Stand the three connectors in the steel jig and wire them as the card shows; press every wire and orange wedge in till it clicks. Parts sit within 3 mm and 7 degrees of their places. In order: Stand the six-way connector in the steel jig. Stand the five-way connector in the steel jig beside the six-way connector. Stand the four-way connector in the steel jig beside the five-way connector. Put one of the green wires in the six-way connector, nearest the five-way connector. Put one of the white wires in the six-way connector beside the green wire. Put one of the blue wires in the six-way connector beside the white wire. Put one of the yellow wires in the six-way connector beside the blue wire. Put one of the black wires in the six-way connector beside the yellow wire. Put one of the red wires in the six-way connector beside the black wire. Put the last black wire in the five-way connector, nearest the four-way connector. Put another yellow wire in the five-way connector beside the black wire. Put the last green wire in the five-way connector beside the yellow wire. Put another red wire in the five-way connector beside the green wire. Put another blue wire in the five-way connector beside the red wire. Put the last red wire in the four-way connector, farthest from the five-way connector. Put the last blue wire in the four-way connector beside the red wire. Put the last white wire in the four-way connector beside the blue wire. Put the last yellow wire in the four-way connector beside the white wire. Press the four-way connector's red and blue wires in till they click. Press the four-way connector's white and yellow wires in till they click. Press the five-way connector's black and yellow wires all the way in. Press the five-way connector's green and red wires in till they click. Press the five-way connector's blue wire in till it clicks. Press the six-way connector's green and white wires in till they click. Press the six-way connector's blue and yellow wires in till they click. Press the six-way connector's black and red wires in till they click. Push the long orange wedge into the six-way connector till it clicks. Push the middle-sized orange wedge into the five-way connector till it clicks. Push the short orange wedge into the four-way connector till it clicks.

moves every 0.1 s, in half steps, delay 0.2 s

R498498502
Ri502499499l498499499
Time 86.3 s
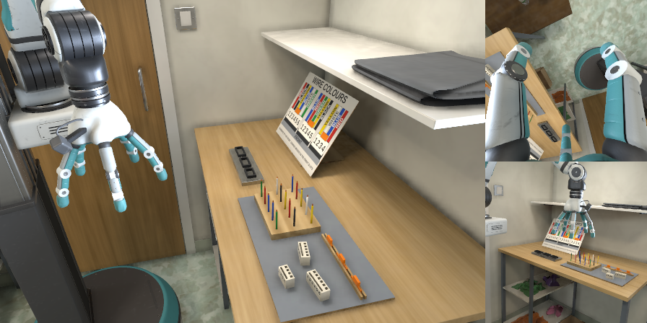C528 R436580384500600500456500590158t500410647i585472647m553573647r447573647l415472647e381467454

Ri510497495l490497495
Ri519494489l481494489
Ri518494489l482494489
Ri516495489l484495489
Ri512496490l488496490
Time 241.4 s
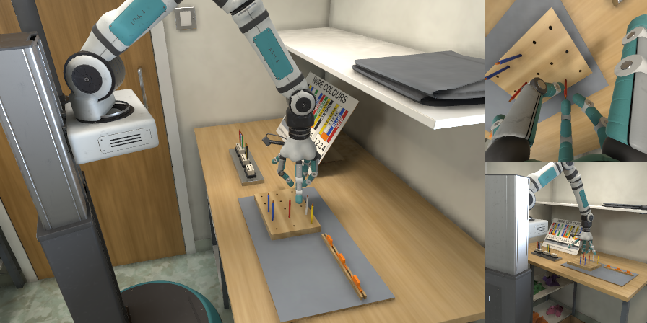C528 R536635464500600500598500520022t500482646i613463629m512516647r489515646l387463629e475490461

Rm497496500
Rt500504501m497496500r503496500
Rt500504501m497496500r503496500
Rt500504500m497495500r503496500
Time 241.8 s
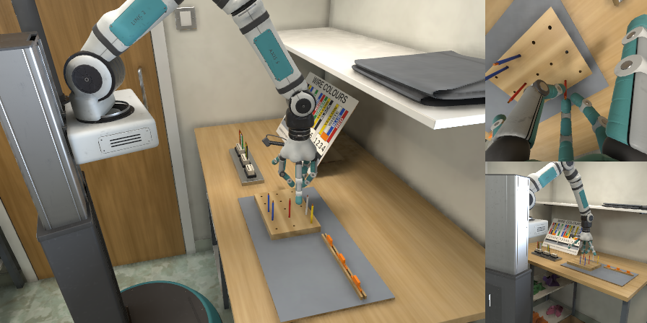C528 R536636464500600500598500520014t500485646i613463629m509512647r491512647l387463629e475491461

Rt500506500m496495500r503496500
R498496500t500506500m496495500r504495500
R498484500t500505500m495494501r505494502
R496466500t500502498m496495500r504496499l501500500
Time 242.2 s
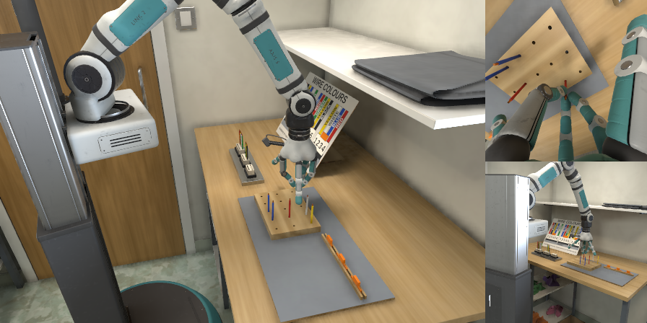C528 R536636464500600500598500520004t500490647i613463629m507508648r493508648l387463629e475491461

R491446509t500505496i498501501m496495495r504494494l503501503
R480436522500498500500t500509494i495502505m495494492r505492491l506502505
R464450547500494500500t500510494i494502505r504494493l506502505
R447474568500492500500t500507496i494502505m497497496r504495495l506502505
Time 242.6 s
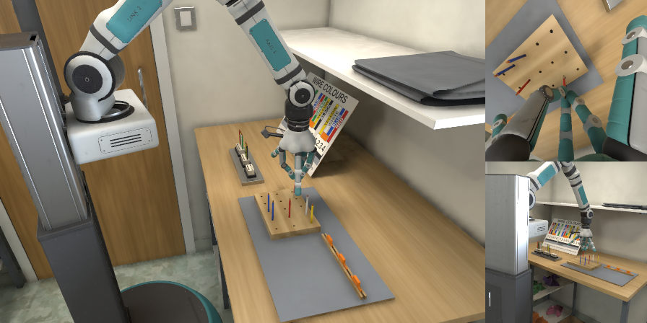C528 R534628466500600500598500520001t500491647i611464630m505505649r494507649l388464630e471487462

R436488581500490502500i493502506l506502505
R431492586500486502500t500505497i495501504r504493495l506502505
R429492588500486500500l506502504
R431490588500486500500t500506497i499501501m496495497r505492495l506502504
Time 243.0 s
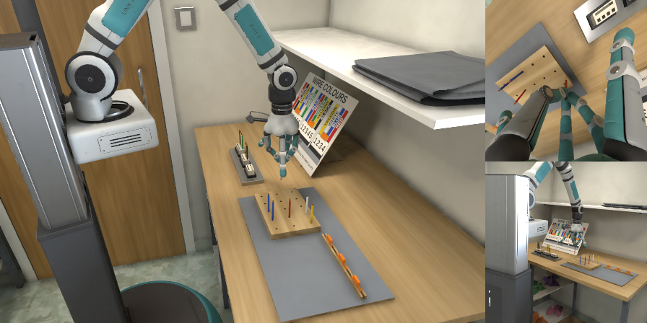C528 R523622481500600500596500527001t500493646i602467639m505506647r494508647l395466636e463479468

R431490588502484500500t500507496i499501501m496494496l507502504
R431492586502484502500m495494496r505491494l507502504
R431492586502488502500i499500501l506502504
R433492586502490502500l505502503
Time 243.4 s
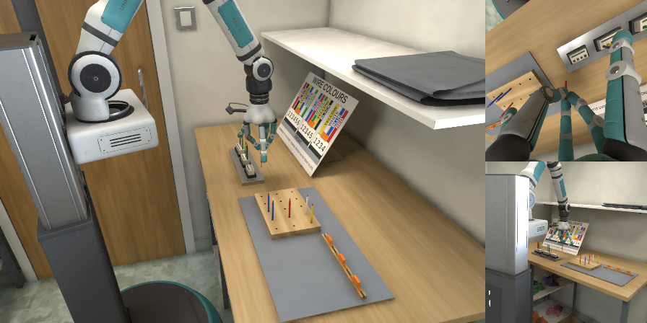C528 R508621500501600500593500538001t500493646i601467639m505506647r494508647l403469641e454475477

R439492585502492500500l504501502
R448498582r506491494l501500500
R478514576l501500500
R507528566l502500500
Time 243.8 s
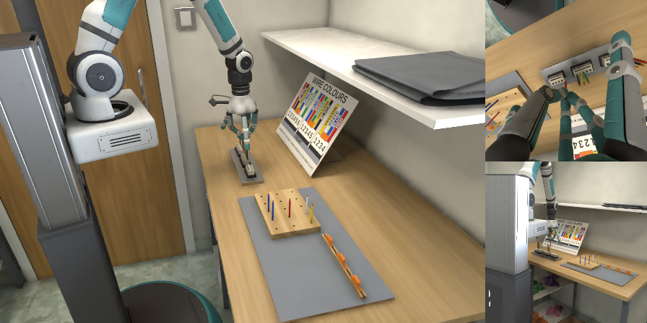C528 R494619519501600500590499544001t500493646i600468640m505506647r494507647l409471645e447473485

R520526547
R516516527
hold
R502500500
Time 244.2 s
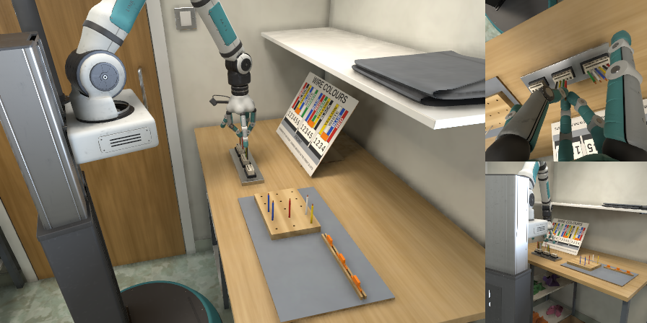C528 R495624532500600500590500544001t500493646i600468640m505506647r494507647l411471645e449478493

R500498498
hold
hold
hold
hold
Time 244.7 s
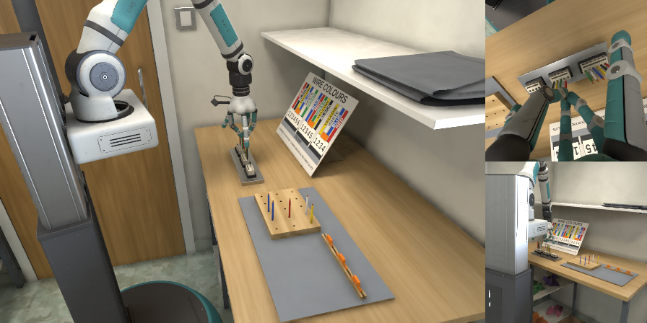C528 R496625533500600500590500544001t500493646i600468640m505506647r494507647l411471645e450479494

hold
R500498494
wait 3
R504502496498500500500
R509506493496498500500
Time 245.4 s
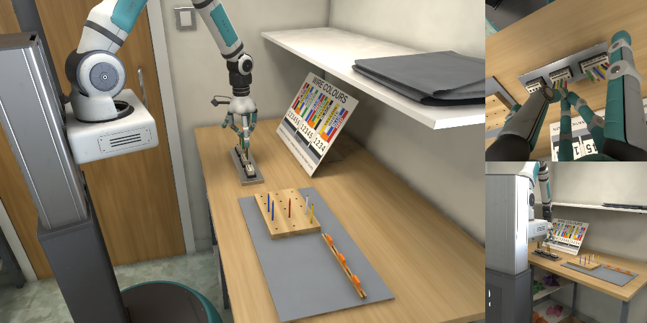C528 R496625532500600500590500544001t500493646i600468640m505506647r494507647l411471645e450479494

R508508493
R502506496t499507496m496495497r505490494
R498506498
R498506498
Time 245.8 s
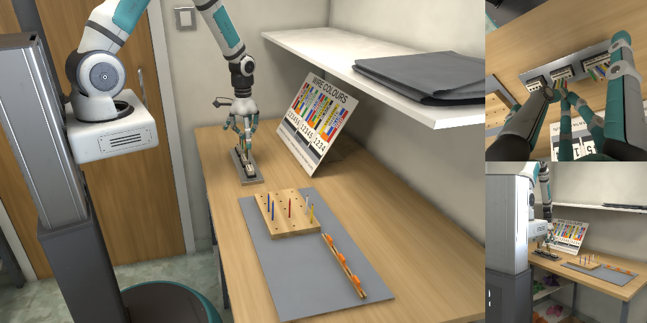C528 R497627532500600498589501545001t500493646i600468640m505506647r494507647l411471645e452480495

R500506498
R500506496
R500508496
R500510498
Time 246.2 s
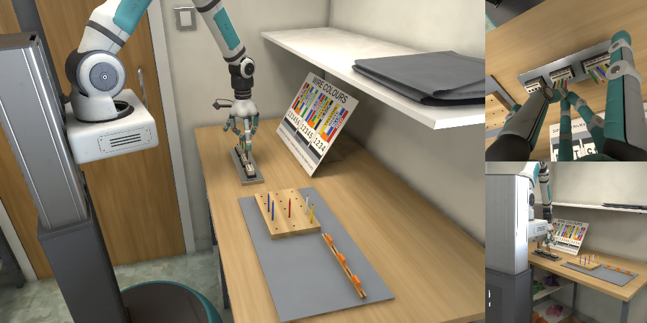C528 R497628532500600498589501545001t500493646i600468640m505506647r493507647l411471645e453481496

R500510498502500500500
R498510498
R498510496502500500500
R500508498t499507496r506490493
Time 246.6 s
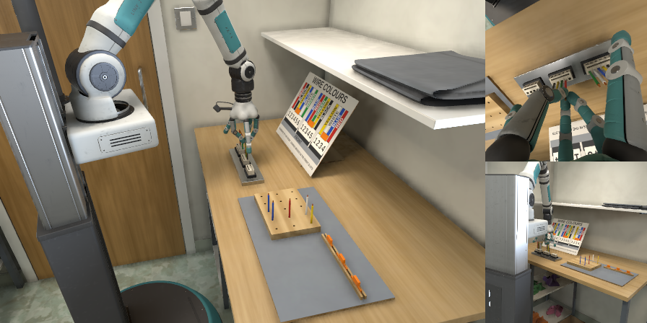C528 R497631532500600499590500545001t500493646i600468640m505506647r493507647l411471645e454482497

R500504498
hold
hold
R498500496t499506497m497496497r505492495
